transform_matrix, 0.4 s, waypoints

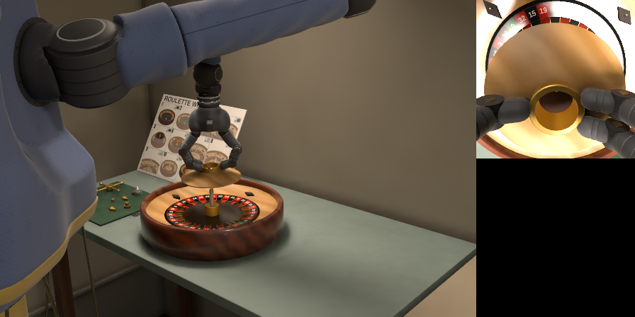R 595 -305 180, -1 1 -100, -22 97 1, 45, tips 0 -35 159, 15 32 160, -15 32 160. Base. Camera -903 -731 716, 93 22 -31, 22 -98 -3
matrix: -0.975 -0.224 -0.006 0.595 -0.224 0.975 0.006 -0.305 0.005 0.007 -1.000 0.180; gripper: 0.045; thumb: 0.000 -0.035 0.159; index: 0.015 0.032 0.160; middle: -0.015 0.032 0.160
base: 0.000 0.000 0.000

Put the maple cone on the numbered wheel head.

matrix: -0.975 -0.223 -0.012 0.594 -0.224 0.974 0.019 -0.305 0.008 0.021 -1.000 0.127; gripper: 0.030; thumb: 0.000 -0.024 0.155; index: 0.015 0.021 0.156; middle: -0.015 0.022 0.156
